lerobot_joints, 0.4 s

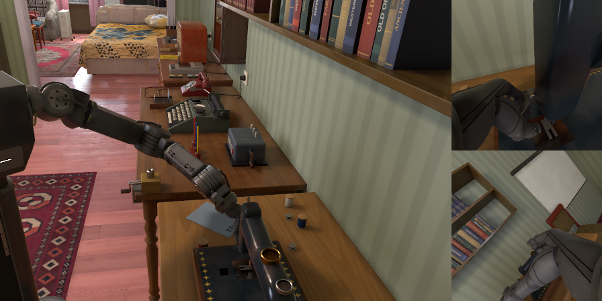R joints 42 37 -11 143 -114 62 -71, 409 -39 484, -3 100 -3, 100 3 -4, 81, tips 13 -10 103, 18 89 104, 3 90 105, -11 90 102, -24 88 86. L joints 25 57 -26 87 31 -49 89, 617 458 103, 47 -33 -82, -57 -82 0, 18, tips 13 -15 104, 17 -28 83, 5 -64 105, -8 -34 56, -17 -33 50. Torso joints 705. Camera 1066 -144 741, -61 66 -44, 72 69 5
{"right_j1.pos": 41.7, "right_j2.pos": 37.1, "right_j3.pos": -10.8, "right_j4.pos": 143.1, "right_j5.pos": -113.7, "right_j6.pos": 61.6, "right_j7.pos": -71.2, "right_grip.pos": 100, "right_thumb_x.pos": 12.5, "right_thumb_y.pos": -10.3, "right_thumb_z.pos": 103.3, "right_index_x.pos": 17.8, "right_index_y.pos": 89.0, "right_index_z.pos": 104.3, "right_middle_x.pos": 3.3, "right_middle_y.pos": 89.6, "right_middle_z.pos": 105.3, "right_ring_x.pos": -10.6, "right_ring_y.pos": 89.9, "right_ring_z.pos": 102.2, "right_little_x.pos": -23.6, "right_little_y.pos": 87.9, "right_little_z.pos": 85.8, "left_j1.pos": 24.7, "left_j2.pos": 57.5, "left_j3.pos": -25.8, "left_j4.pos": 87.0, "left_j5.pos": 31.0, "left_j6.pos": -48.9, "left_j7.pos": 89.2, "left_grip.pos": 22, "left_thumb_x.pos": 12.8, "left_thumb_y.pos": -15.2, "left_thumb_z.pos": 104.2, "left_index_x.pos": 16.7, "left_index_y.pos": -27.9, "left_index_z.pos": 83.0, "left_middle_x.pos": 5.2, "left_middle_y.pos": -63.6, "left_middle_z.pos": 104.8, "left_ring_x.pos": -8.3, "left_ring_y.pos": -33.8, "left_ring_z.pos": 55.9, "left_little_x.pos": -17.3, "left_little_y.pos": -32.5, "left_little_z.pos": 50.2, "t1.pos": 705.3}

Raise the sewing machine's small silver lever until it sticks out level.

{"right_j1.pos": 41.5, "right_j2.pos": 37.2, "right_j3.pos": -10.6, "right_j4.pos": 143.4, "right_j5.pos": -113.6, "right_j6.pos": 61.6, "right_j7.pos": -71.1, "right_grip.pos": 100, "right_thumb_x.pos": 12.5, "right_thumb_y.pos": -10.3, "right_thumb_z.pos": 103.3, "right_index_x.pos": 17.8, "right_index_y.pos": 89.0, "right_index_z.pos": 104.3, "right_middle_x.pos": 3.3, "right_middle_y.pos": 89.6, "right_middle_z.pos": 105.3, "right_ring_x.pos": -10.6, "right_ring_y.pos": 89.9, "right_ring_z.pos": 102.2, "right_little_x.pos": -23.6, "right_little_y.pos": 87.8, "right_little_z.pos": 85.8, "left_j1.pos": 22.7, "left_j2.pos": 62.0, "left_j3.pos": -23.7, "left_j4.pos": 91.4, "left_j5.pos": 34.2, "left_j6.pos": -50.2, "left_j7.pos": 89.9, "left_grip.pos": 19, "left_thumb_x.pos": 12.9, "left_thumb_y.pos": -15.1, "left_thumb_z.pos": 104.2, "left_index_x.pos": 14.1, "left_index_y.pos": -22.0, "left_index_z.pos": 72.4, "left_middle_x.pos": 5.2, "left_middle_y.pos": -63.7, "left_middle_z.pos": 104.9, "left_ring_x.pos": -8.4, "left_ring_y.pos": -33.3, "left_ring_z.pos": 55.2, "left_little_x.pos": -17.0, "left_little_y.pos": -32.5, "left_little_z.pos": 50.3, "t1.pos": 705.6}
